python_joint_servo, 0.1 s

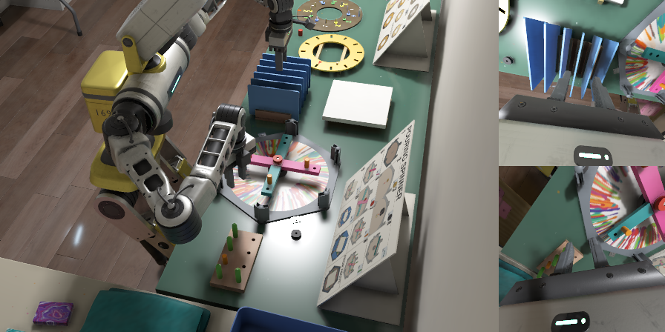R joints 85 51 -75 135 -84 100 118, 303 -159 135, 0 1 -100, 55 83 1, 31. L joints 117 75 -101 123 104 -99 45, 341 305 184, 0 0 -100, -7 -100 0, 41. Torso joints 350. Base. Camera 611 -1177 1227, -18 69 -70, 98 21 -5
right.servo_j([1.488, 0.884, -1.315, 2.348, -1.474, 1.738, 2.051])
right.gripper.move(0.031)
left.servo_j([2.043, 1.305, -1.770, 2.145, 1.812, -1.723, 0.778])
left.gripper.move(0.041)
torso.move(0.350)
base.move(0.000, 0.000, 0.000)

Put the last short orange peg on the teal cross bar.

right.servo_j([1.448, 1.105, -1.292, 2.372, -1.488, 1.722, 1.929])
left.servo_j([2.044, 1.305, -1.770, 2.146, 1.812, -1.724, 0.778])
